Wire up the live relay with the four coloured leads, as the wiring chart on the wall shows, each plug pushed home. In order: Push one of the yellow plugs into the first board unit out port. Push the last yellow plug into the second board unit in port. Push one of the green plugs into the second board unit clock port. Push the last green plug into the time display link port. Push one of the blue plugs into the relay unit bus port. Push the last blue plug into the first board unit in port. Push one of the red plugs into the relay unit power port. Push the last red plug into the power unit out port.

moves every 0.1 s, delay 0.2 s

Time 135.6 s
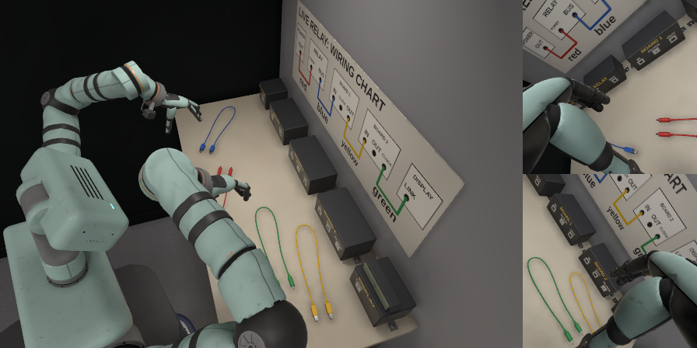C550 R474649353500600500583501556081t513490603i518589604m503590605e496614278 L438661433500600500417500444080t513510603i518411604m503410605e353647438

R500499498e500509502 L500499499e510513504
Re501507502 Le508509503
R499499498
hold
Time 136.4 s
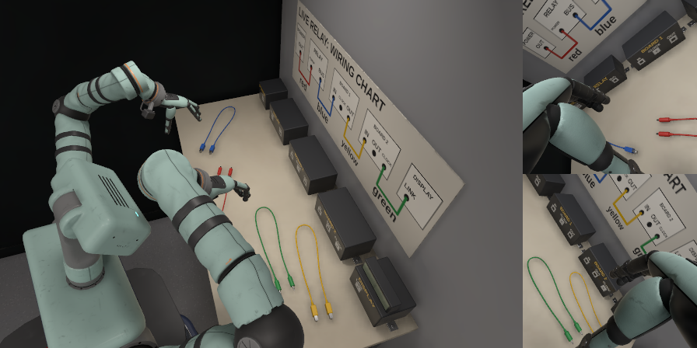C550 R474649353500600500583500556081t513490603i518589604m503590605e496619279 L438661433500600500417500444080t513510603i518411604m503410605e357654440

R500499499 B496492487
B491481471
B485470456
B481463444
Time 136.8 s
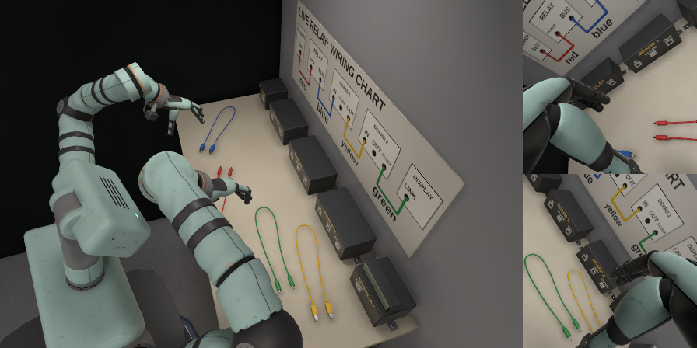C550 R475649349500600499585501553081t513490603i518589604m503590605e496619275 L442662430500600499416500447080t513510603i518411604m503410605e360654439

B479460439
B479460440
B482465447
B486474460
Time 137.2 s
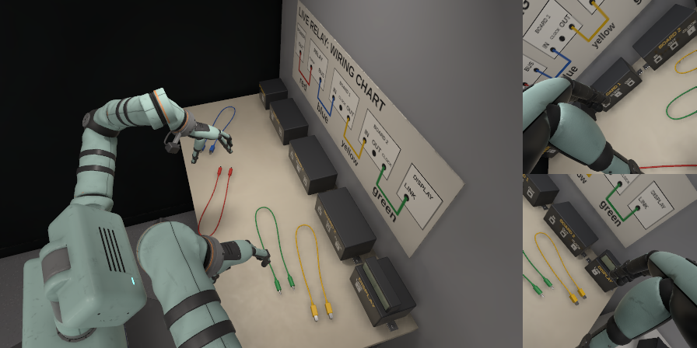C550 R484649312499600500592501538081t513490603i518589604m503590605e491619240 L464660397500600500408500462080t513510603i518411604m503410605e383654424

B492485477
hold
hold
hold
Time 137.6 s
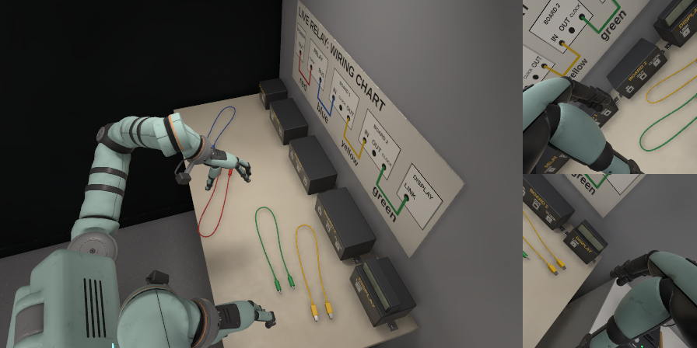C550 R484649290500600500596500528081t513490603i518589604m503590605e484619216 L474660378500600500404500471080t513510603i518411604m503410605e399654410

hold
hold
hold
hold
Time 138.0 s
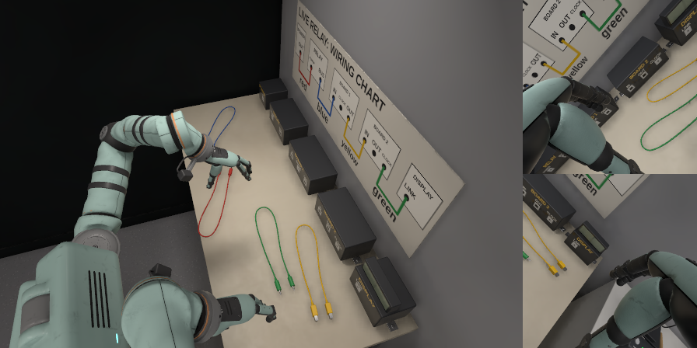C550 R485649293500600500596501529081t513490603i518589604m503590605e484619215 L474661380500600499404500471080t513510603i518411604m503410605e399654410

hold
hold
hold
L508504491t500495501i500505501m500505500
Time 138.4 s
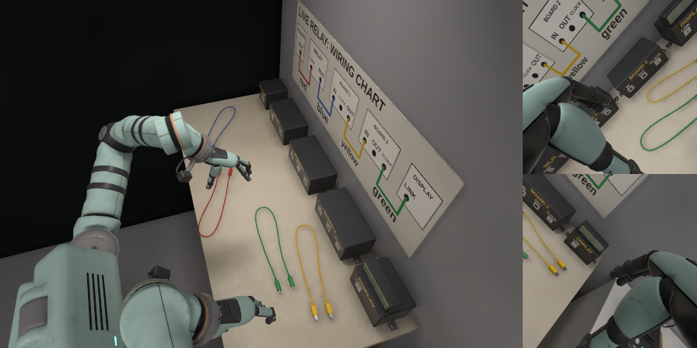C550 R485649292500600500596501529081t513490603i518589604m503590605e484619215 L474661380500600500404500471080t513510603i518411604m503410605e399654410

L518511483499501499500t500490501i500510501m500511500
L527518477498502499500t500489501i500512501m500512500
L533523473498503498500t500488500i500512500m500512500
L535524470498503498500t500489500i500511500m500512500
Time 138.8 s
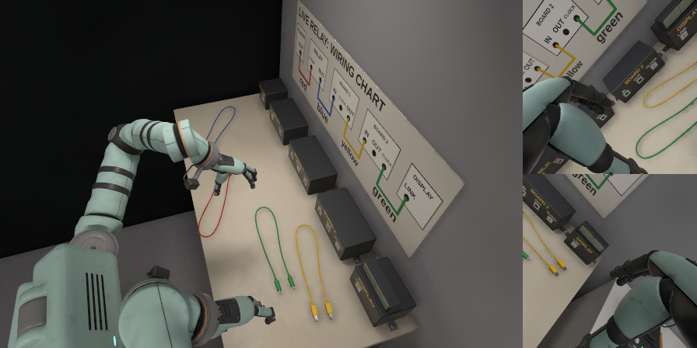C550 R484649292500600500596500529081t513490603i518589604m503590605e484619215 L480665375501600499404500472072t513503605i518419606m503418605e404656410

L535523469498502498500t500489500i500511500m500512500
L535523469498502498500t500487500i500511500m500512500
L535524470497503498500t500495500i500502500m500501500e542527485
L536524470497503497500t501483497i500510498m500505499
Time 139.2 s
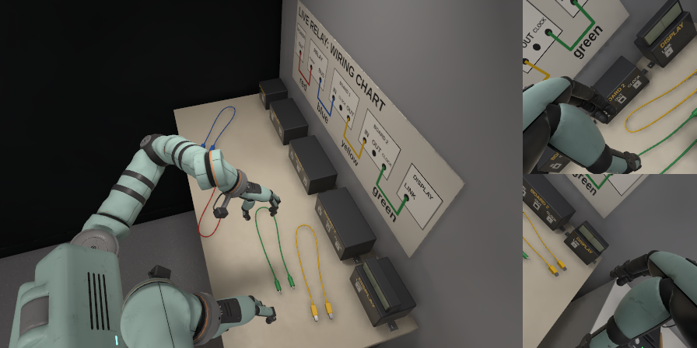C550 R485649292500600500596500529081t513490603i518589604m503590605e484619215 L496676362502600496403501476045t513490605i518433606m503432605e423663408

L536525470498502497500t500499500i500503500m500504500
L535524471498502497500t500498500i500503500m500502500
L535524470498503498500t501487497i500510498m500506499
L535525471498503498500t500501500i500499500m500501500
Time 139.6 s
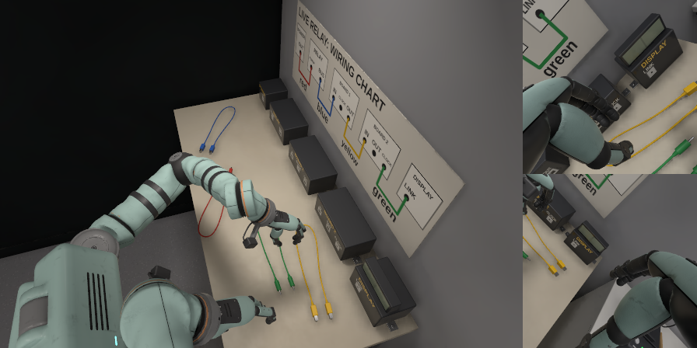C550 R485649292500600500596500529081t513490603i518589604m503590605e484619215 L512687349504600492402502479028t513480604i518440605m504438605e440673400

L536525471497502497500i500498500
L535525472497502497500
L533525473498502497500
L526528478499502497500
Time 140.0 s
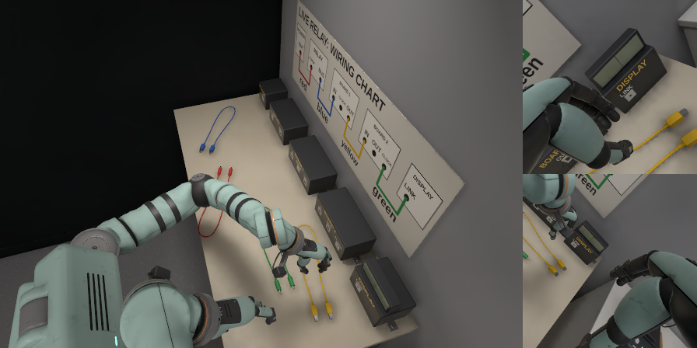C550 R485649292500600500596500529081t513490603i518589604m503590605e484619215 L528699336505599488401503483027t513480604i518441605m503440605e453683389

L517530485499501498500
L508527493
L502521499
L499511501
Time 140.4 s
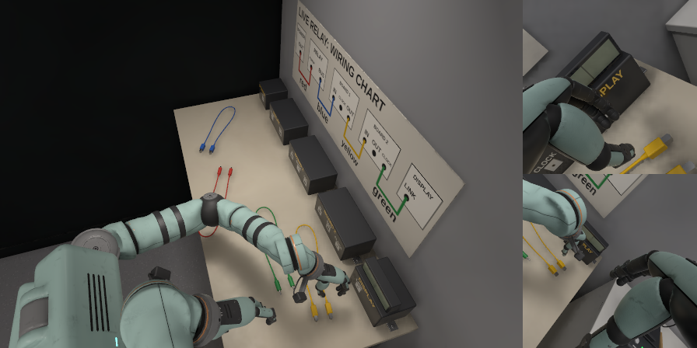C550 R485649292500600500596500529081t513490603i518589604m503590605e483619215 L538711327507599486401504485029t513482604i518440605m503439605e459691379

hold
L499499500
hold
hold
hold
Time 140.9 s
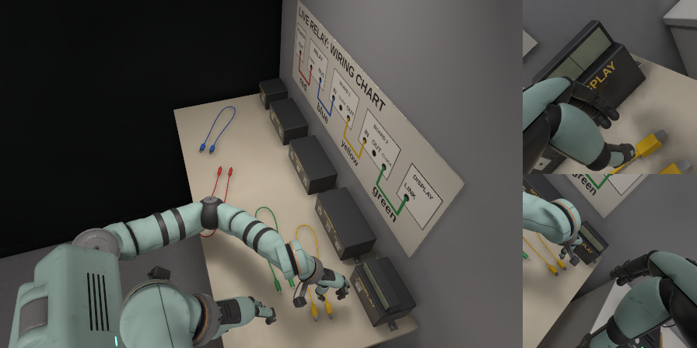C550 R485649292500600500596500529081t513490603i518589604m503590605e484619215 L539716328507599485401505485029t513482604i518440605m503439605e458695378

L498497500
hold
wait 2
L499510499500501500500
L499521499
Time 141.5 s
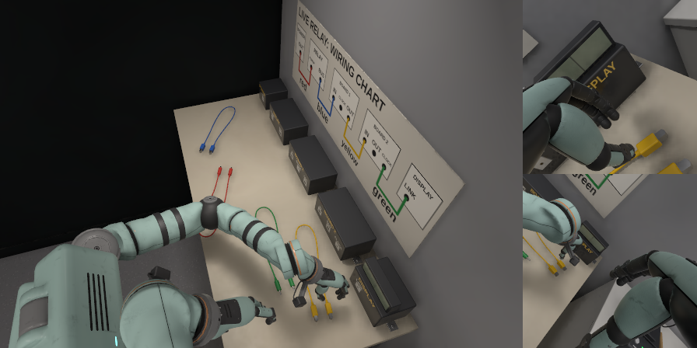C550 R485649292500600500596500529081t513490603i518589604m503590605e484619215 L539716328507599485401505485029t513482604i518440605m503439605e458695379

L499523500
L499521500
L499518500
L499513500
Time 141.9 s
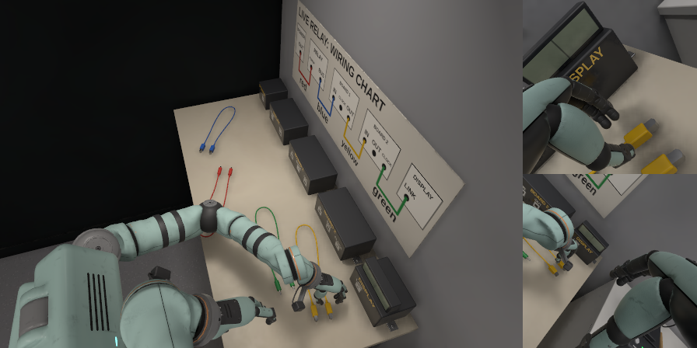C550 R485649292500600500596501529081t513490603i518589604m503590605e484619215 L539725328507599485401505486029t513482604i518440605m503439605e457699378

L499506499
hold
hold
hold
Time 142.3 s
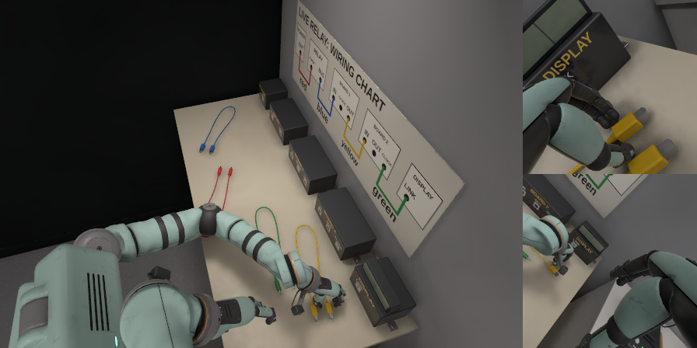C550 R485649292500600500596500529081t513490603i518589604m503590605e484619215 L539730328507599485401505486029t513482604i518440605m503439605e456702378

L499499500
L499500500
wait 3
L499498499
Lt499501501
L499498500
hold
hold
Lt500494499m500501500
Lt499483499
Lt498484499
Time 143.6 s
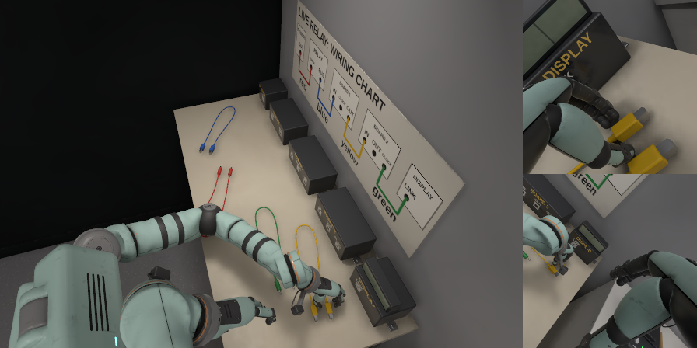C550 R485649292500600500596500529081t513490603i518589604m503590605e484619215 L539730328507599485401505486030t513482605i518440605m503439605e456702378

Lt500489499
hold
Lt502498500
hold
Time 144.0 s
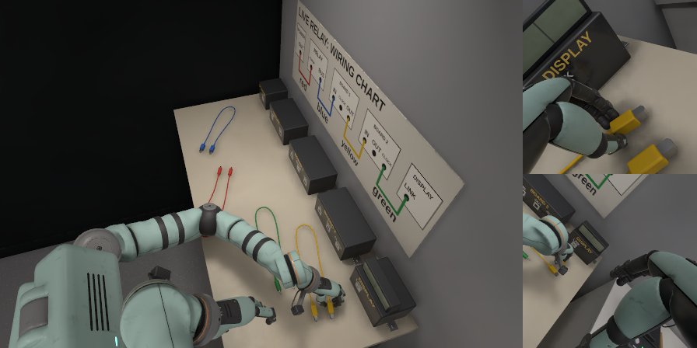C550 R485649292500600500596501529081t513490603i518589604m503590605e484619215 L539730328507599485401505486015t511467604i518440605m503440605e456703378

hold
hold
Lt500510500i500504500m500503500
Lt500516500i500500501m500499500
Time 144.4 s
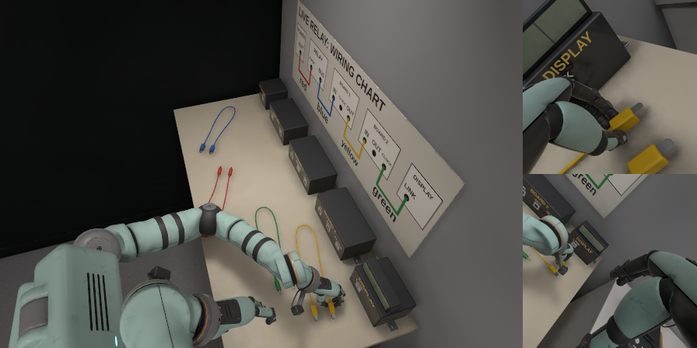C550 R485649292500600500596500529081t513490603i518589604m503590605e484619215 L539730328507599485401505486013t513466604i518440605m503440605e456703378

L498498501i500499500
L498498503i500498500
L498498503
hold
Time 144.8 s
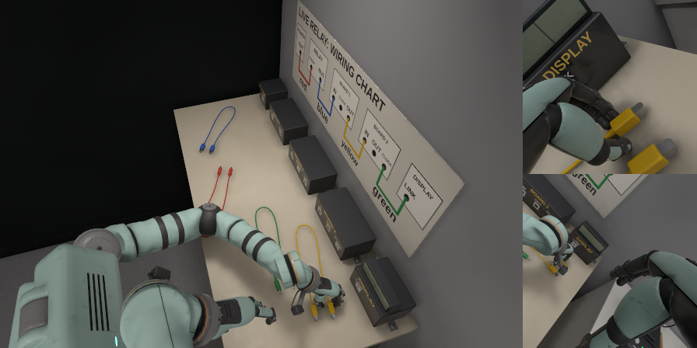C550 R485649292500600500596500529081t513490603i518589604m503590605e484619215 L538730328507599485401505486025t513478604i518440606m503440605e455703378

hold
hold
Lt500488500i500501500
Lt501479497
Lt502478496m500501500
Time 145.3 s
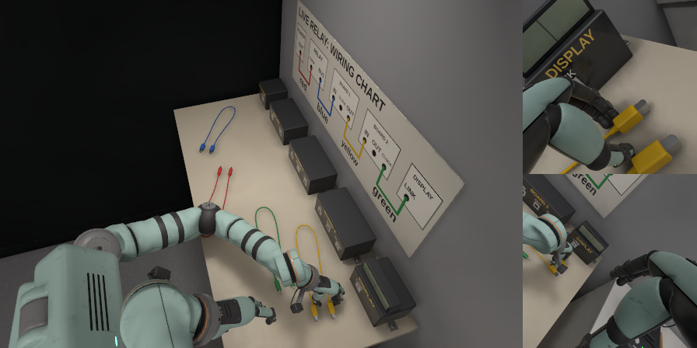C550 R485649292500600500596500529081t513490603i518589604m503590605e484619215 L538730329507599485401505486029t513481604i518440605m503439605e455703379

Lt502483496
Lt502489497
Lt502486495
Lt503484493i500505499
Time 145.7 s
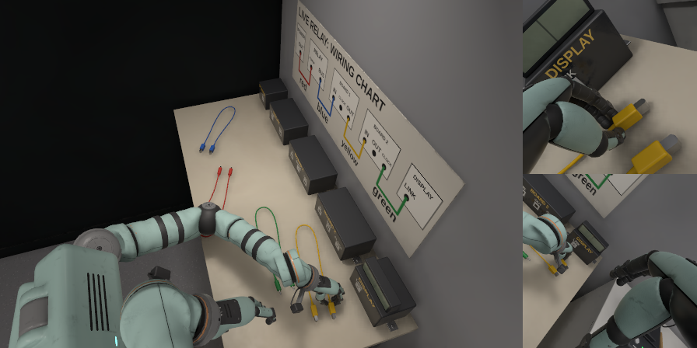C550 R485649292500600500596500529081t513490603i518589604m503590605e484619215 L538730329507599485401505486010t514462602i518439606m503440605e455703379

Lt503483491i499509499
Lt503484490i499513498
Lm500502500
Lt501495495i500509498m500501500
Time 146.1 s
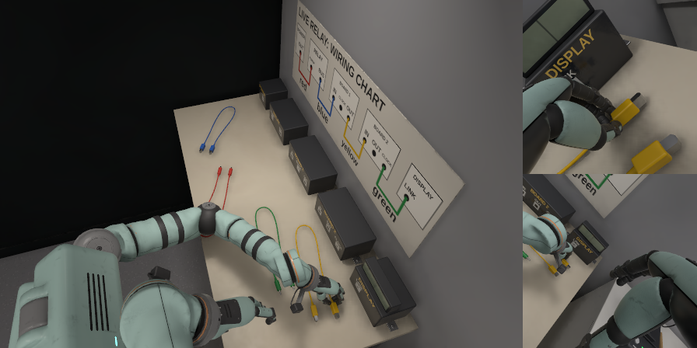C550 R485649292500600500596500529081t513490603i518589604m503590605e484619215 L538730329507599485401505486006t515455600i518434606m503439605e455703379

Lt499505502i500507498
L499497500t497523508i500503500m500504500
L499493500t497530509i500497500m500499500
L499488499t497530507
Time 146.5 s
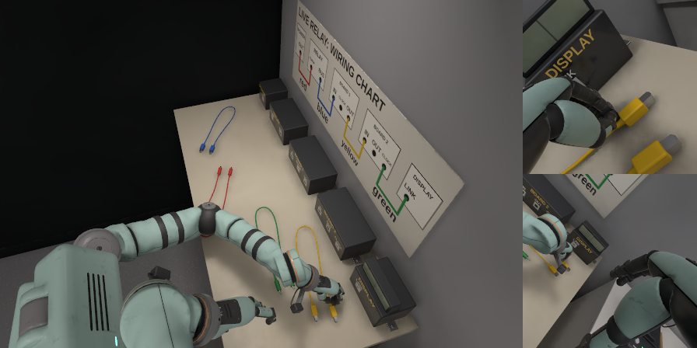C550 R485649292500600500596501529081t513490603i518589604m503590605e484619215 L538730329507599485401505486000t516448595i517443605m503441605e455703379

L500486498t498521503
L501487497500499500500t499510501
L503489496500497500500
L504492494500496500500
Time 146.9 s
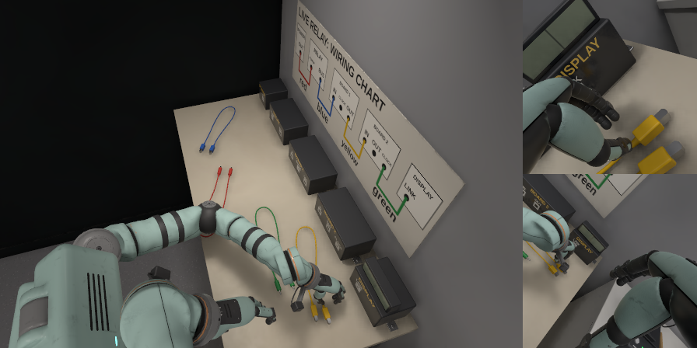C550 R485649292500600500596500529081t513490603i518589604m503590605e484619215 L538726328507599485401505486025t513478604i517440605m503440605e456701379

L503495493500497500500
L503496494500497499500
L502497496
hold
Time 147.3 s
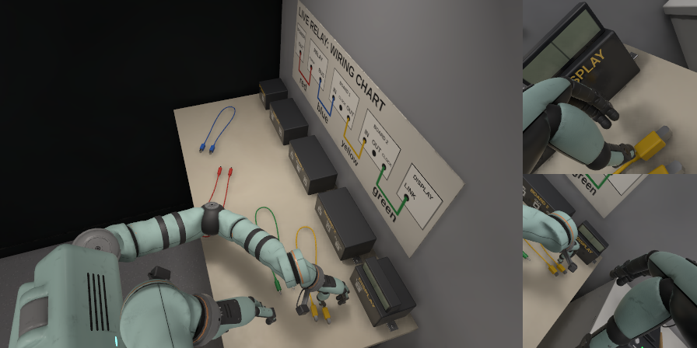C550 R485649292500600500596500529081t513490603i518589604m503590605e484619215 L540723326508599486402505482030t513482605i518440605m503440605e459699376

hold
hold
L493490499
L487482497500499500500
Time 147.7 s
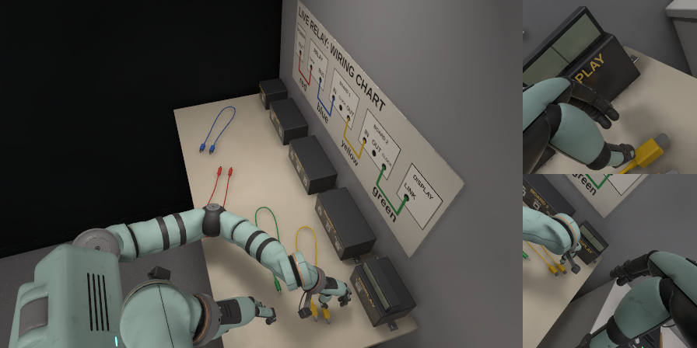C550 R485649292500600500596500529081t513490603i518589604m503590605e484619215 L541723325509599486402506480030t513482605i518440605m503440605e459699375

L487482497500498500500
L490485498
L494490499
hold
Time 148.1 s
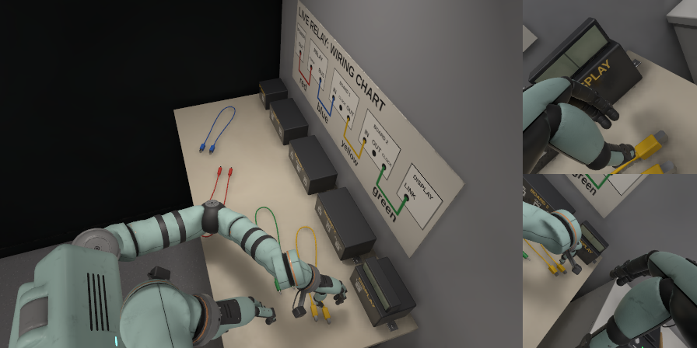C550 R485649292500600500596500529081t513490603i518589604m503590605e484619215 L537717324509599486403506478030t513482605i518440605m503440605e459697376

hold
hold
L500508500t500497500i500502501m500503500
L501518500t500496499i500501500m500501499
L502521500t501486497i500507499m500505499
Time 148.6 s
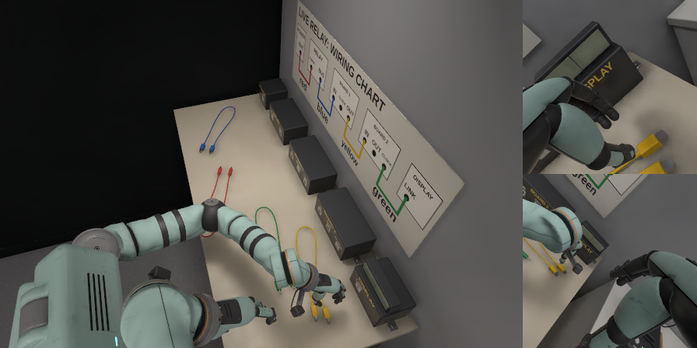C550 R485649292500600500596501529081t513490603i518589604m503590605e484619215 L536715324509599486403506478030t513482605i518440605m503440605e459695377

L501519501500499500500t500497500i500502500m500501500
L500516500t501491498i500507498m500504499
L500514500500500500500t500505502i500499501m500499501
L503509501t500505501
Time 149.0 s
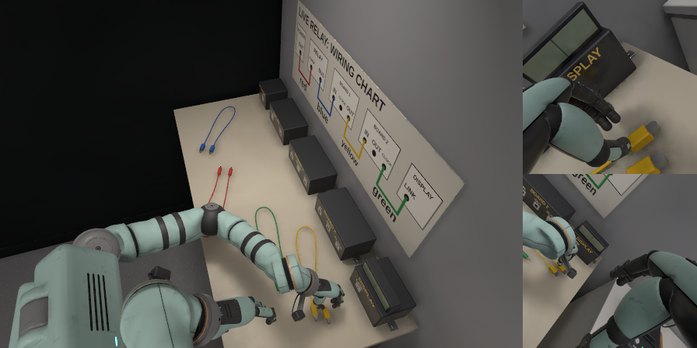C550 R485649292500600500596501529081t513490603i518589604m503590605e484619215 L537724325509599486403506478017t513473603i517444605m503443605e458700376

L506507502t499507502
L509507502t498507502
L510508502t498506502
Lt498503501
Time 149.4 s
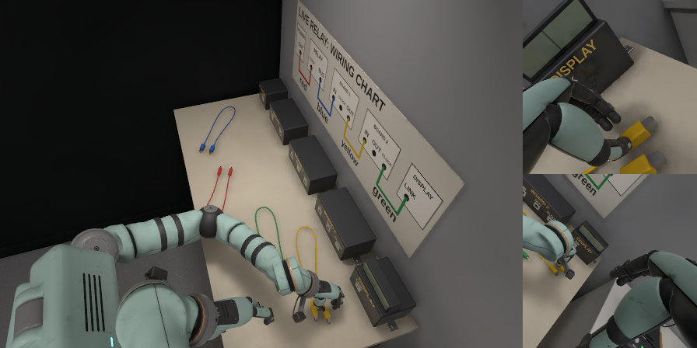C550 R484649292500600500596500529081t513490603i518589604m503590605e484619215 L538727325509599486403506478020t514476604i518443606m503443605e458702375

hold
L498510500t498498500
L494510499t498496500
Lt498497500
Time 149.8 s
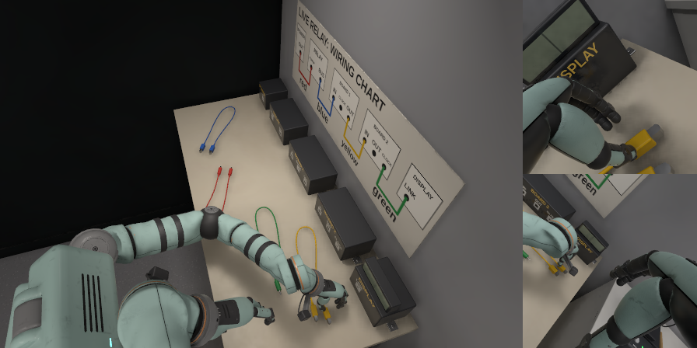C550 R484649292500600500596500529081t513490603i518589604m503590605e484619215 L540727325508599485403505478028t513484605i518443606m503442606e459701374

hold
hold
hold
L499501500
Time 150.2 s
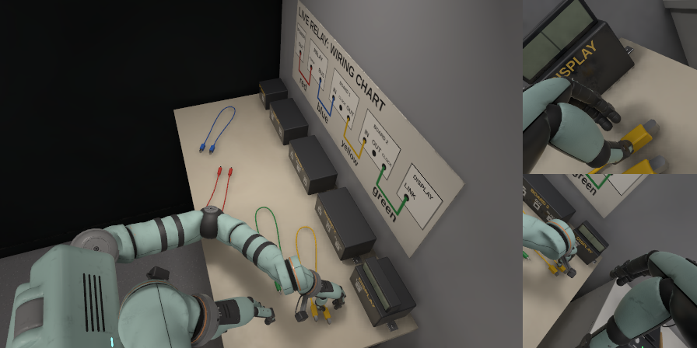C550 R484649292500600500596500529081t513490603i518589604m503590605e484619215 L539727325508599485403505478022t513478604i518443606m503442606e458701375

L498495499t497501501
L497493494t497502501
L494494488t498502501
L494497487t500501500
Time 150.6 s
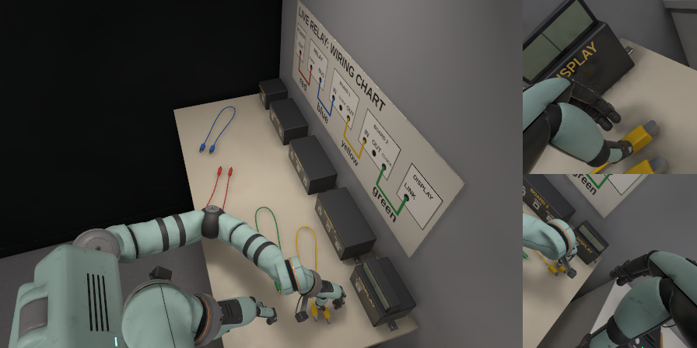C550 R485649292499600500596501529081t513490603i518589604m503590605e484619215 L539726325508599486403505478023t512478605i518443606m503442606e458701375

L497500490t502500500
L499503494
L500505498
L500506500
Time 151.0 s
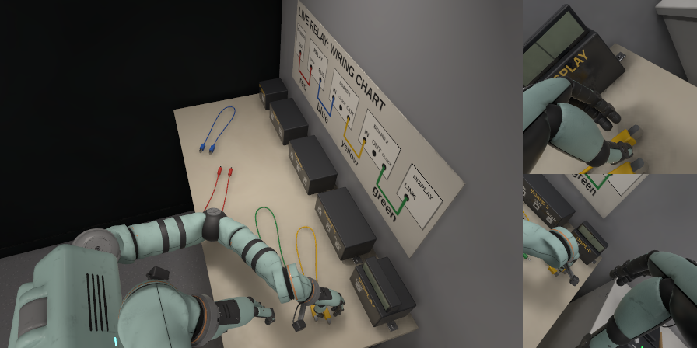C550 R484649292500600500596500529081t513490603i518589604m503590605e483619215 L537726320509599486403506478024t512479605i518443606m503442606e459701373

L499505501
L501503501
L504501501
L506500502
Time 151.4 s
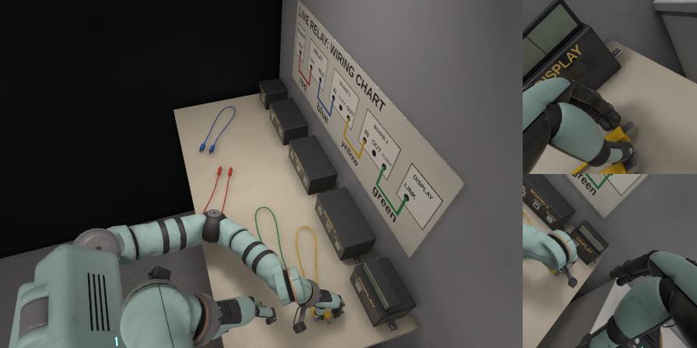C550 R485649292500600500596500529081t513490603i518589604m503590605e483619215 L538729320509599486403505478024t512479605i518443606m503442606e459703373

L506499502
L505499503
L504499504
L501498504
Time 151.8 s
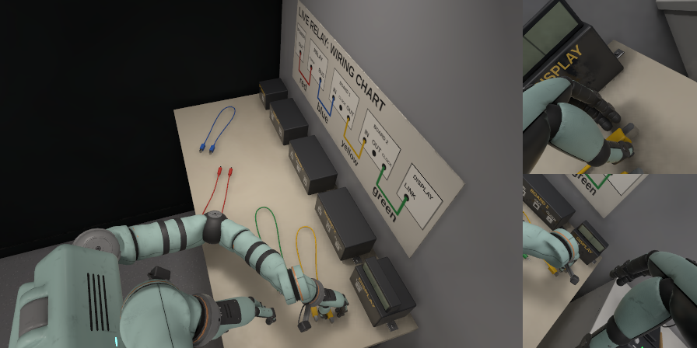C550 R485649292500600500596500529081t513490603i518589604m503590605e483619215 L541729321509599486403505478024t512479605i518443606m503442606e460702372

L498498503
L495499504
L493499506
L493499506
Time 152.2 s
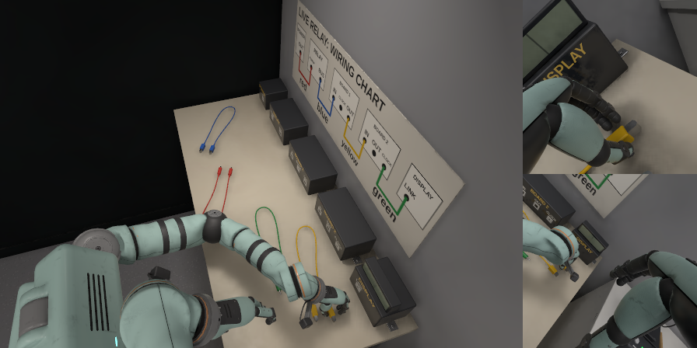C550 R485649292500600500596500529081t513490603i518589604m503590605e483619215 L541729322509599486403505478024t512479605i518443606m503442606e459702372

L495498505
hold
hold
hold
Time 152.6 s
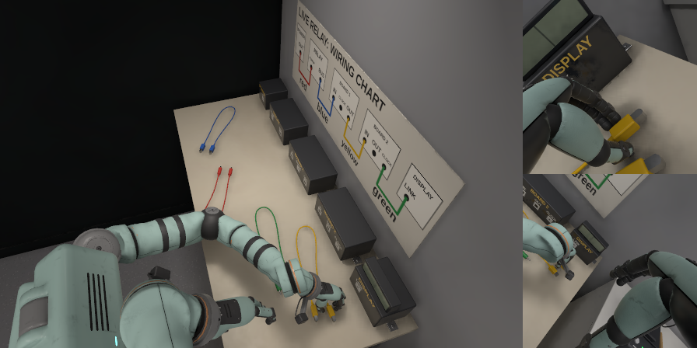C550 R485649292500600500596500529081t513490603i518589604m503590605e484619215 L539729325509599486403506478024t512479605i518443606m503442606e458703375

L498499501500497500500
L498500502500494500500
hold
L499499500
L499499500500499500500
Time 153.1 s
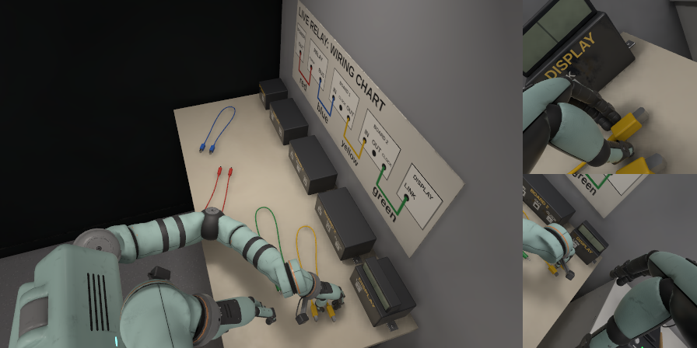C550 R485649292500600500596500529081t513490603i518589604m503590605e484619215 L539730326509599486404505473024t512479605i518443606m503442606e458703375

hold
hold
hold
Lt500499499
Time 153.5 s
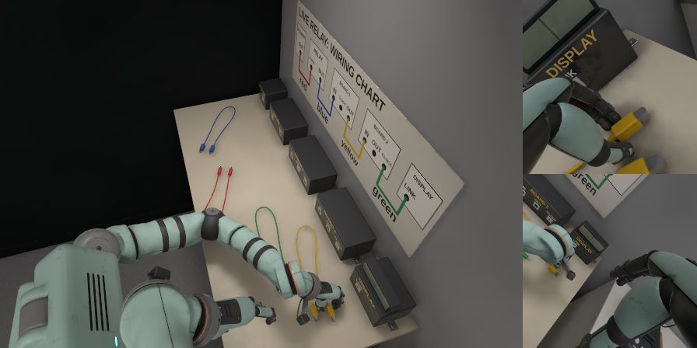C550 R485649292500600500596500529081t513490603i518589604m503590605e484619215 L539730326509599486404505472024t512479605i518443606m503442606e458703374

Lt500488500m500501500
Lt501481498
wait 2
Lt501494498i500502499
Li500504498
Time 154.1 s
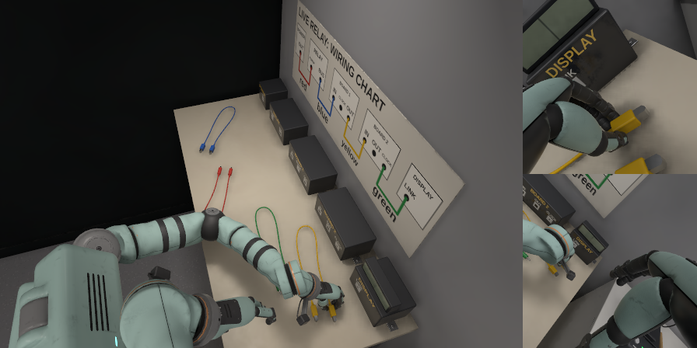C550 R485649292500600500596500529081t513490603i518589604m503590605e484619215 L539730326509599486404505472010t513466604i518442606m503443606e458703374

Lt502496498i500506497m500501499
Li500508497m500501498
Lt503496498i500510497m500502498
Li500510499m500501500
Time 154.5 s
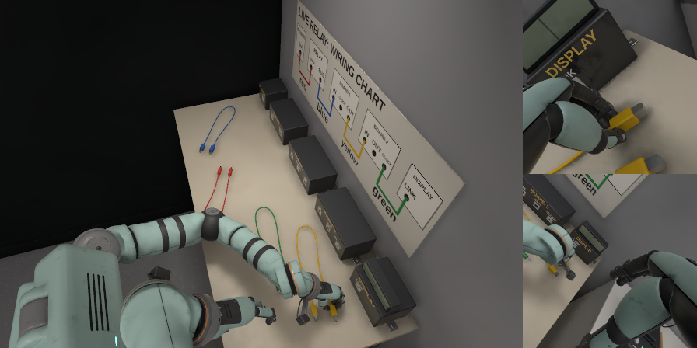C550 R485649292500600500596500529081t513490603i518589604m503590605e484619215 L539730326509599486404505472009t513464604i518442605m503443606e458703374

hold
hold
hold
Lt500487495i498497500m500499500
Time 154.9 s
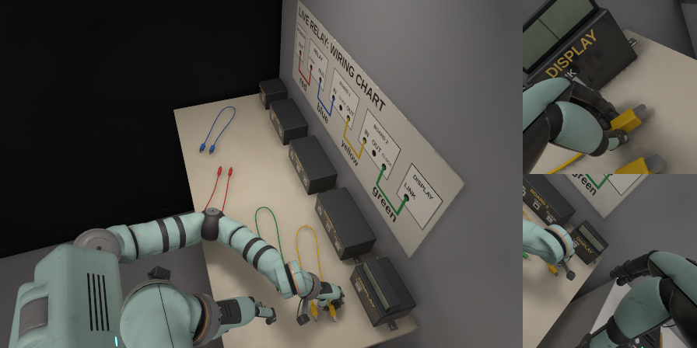C550 R485649292500600500596500529081t513490603i518589604m503590605e484619215 L539730326509599486404505472009t514467604i518445605m503444605e458703374

Lt499486494i498495500
Li497495500
Li498501499
Lt500491496i500507499m500503500
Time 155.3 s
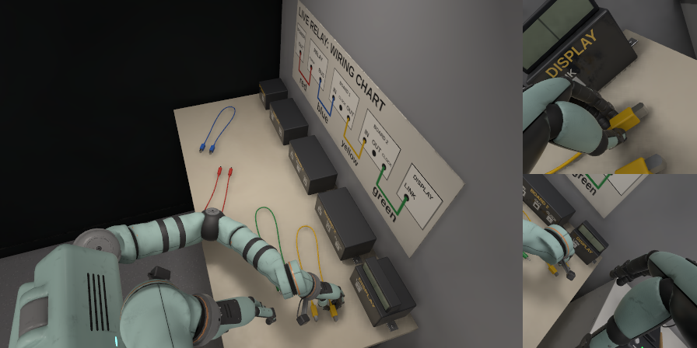C550 R485649292500600500596500529081t513490603i518589604m503590605e484619215 L539730326509599486404505472008t514463603i517440606m503443605e458703374

Lt501492496m500505500
hold
hold
hold
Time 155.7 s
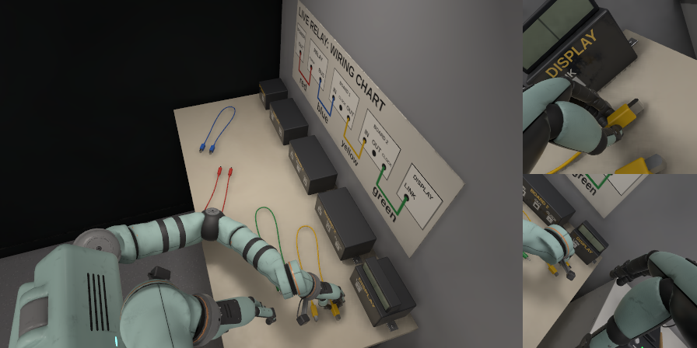C550 R485649292500600500596500529081t513490603i518589604m503590605e484619215 L539730326509599486404505472007t513460601i516437606m503441606e458703374

L499486500
L499472500
L498462500499499500500
L496457502498497501500
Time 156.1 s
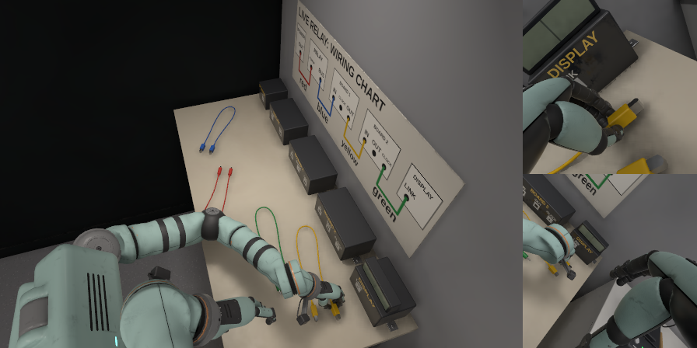C550 R485649292500600500596501529081t513490603i518589604m503590605e484619215 L539728326509599486404505472007t514460601i516438606m503443606e458702374

L493457506495494503500
L490460509492492505500
L488468511490490506500
L487475512489488506500
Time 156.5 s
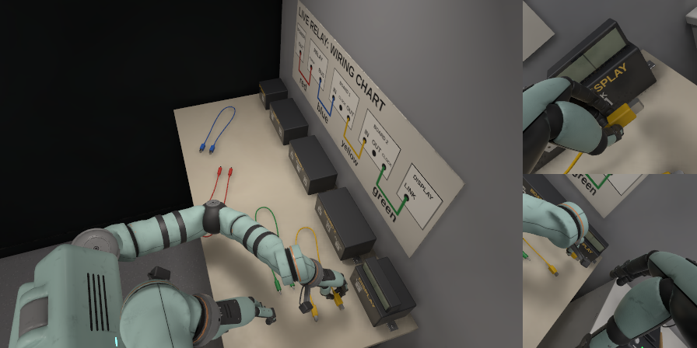C550 R485649292500600500596500529081t513490603i518589604m503590605e484619215 L538711327508598483406502467006t514459601i516438606m503443606e461694376

L487481513489488507500
L487485512488488507500
L487488512488487507500
L486490513489487507500
